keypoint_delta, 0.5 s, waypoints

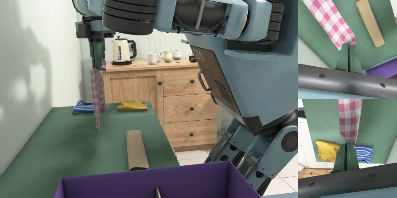R -180 106 956, 1 100 0, -93 1 -38, 2. L -159 106 769, 0 100 0, 79 0 -61, 2. Base. Camera 1153, -1 28 96, 100 4 0

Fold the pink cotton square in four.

R484541498503499501495499498 L484540499496500502503500497 B500500500
